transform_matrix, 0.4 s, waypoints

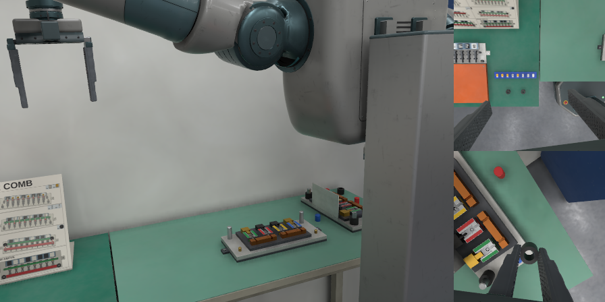R 354 -474 114, 0 0 -100, -77 -64 0, 29. L 399 527 535, 0 0 -100, 0 -100 0, 128. Base. Camera -500 593 608, 86 -45 -25, -48 -88 -5
right matrix: 0.644 -0.765 0.000 0.354 -0.765 -0.644 -0.004 -0.474 0.003 0.003 -1.000 0.114; gripper: 0.029
left matrix: 1.000 0.000 -0.002 0.399 0.000 -1.000 0.000 0.527 -0.002 0.000 -1.000 0.535; gripper: 0.128
base: 0.000 0.000 0.000

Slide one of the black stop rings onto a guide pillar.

right matrix: 0.644 -0.765 -0.004 0.412 -0.765 -0.644 -0.001 -0.323 -0.002 0.003 -1.000 0.148; gripper: 0.019
left matrix: 1.000 0.000 -0.003 0.401 0.000 -1.000 -0.002 0.528 -0.003 0.002 -1.000 0.535
